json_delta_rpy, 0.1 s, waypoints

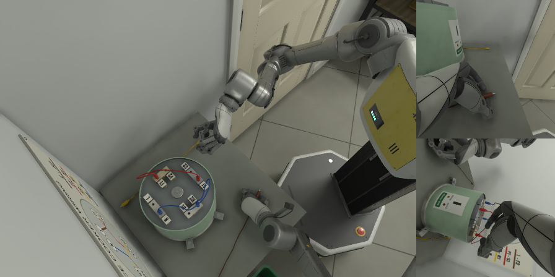R 653 -127 959, 89 3 -46, -3 100 1, 13, tips 16 30 122, 18 72 124, 7 47 80, -11 43 71. L 463 21 724, -38 -45 -81, -76 65 0, 12, tips 16 -31 122, 18 -71 123, 7 -47 80, -11 -43 71. Base. Camera 682 291 1820, -7 -44 -90, -98 21 -2

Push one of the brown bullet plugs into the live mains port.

{"right": {"position": {"x": 0.9, "y": 1.0, "z": -1.2}, "thumb": {"thumb_x": -0.1, "thumb_y": 0.2, "thumb_z": -0.1}, "index": {"index_x": 0.1, "index_y": 0.8, "index_z": -0.1}, "middle": {"middle_x": 0.0, "middle_y": 0.4, "middle_z": -0.2}, "ring": {"ring_x": 0.0, "ring_y": 0.5, "ring_z": -0.4}}, "left": {"position": {"x": -0.2, "y": 0.2, "z": -1.7}, "rotation": {"roll": 0.4, "pitch": -0.3, "yaw": 0.0}, "grip": 0.06, "thumb": {"thumb_x": 0.0, "thumb_y": -4.2, "thumb_z": 0.9}, "index": {"index_x": 0.1, "index_y": 3.9, "index_z": 0.9}, "middle": {"middle_x": 0.0, "middle_y": -1.0, "middle_z": 0.3}, "ring": {"ring_x": 0.0, "ring_y": 0.0, "ring_z": 0.1}}, "base": {"forward": 0.0, "left": -0.2, "turn_left": 0.0}}
